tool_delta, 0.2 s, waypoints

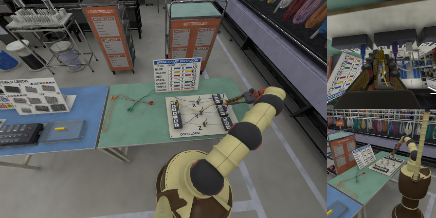R 542 806 573, -84 55 4, -5 0 -100, 12. Base. Head -13 57. Camera 896, 0 84 54, 100 0 0

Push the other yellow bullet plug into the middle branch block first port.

R508499506500500500488
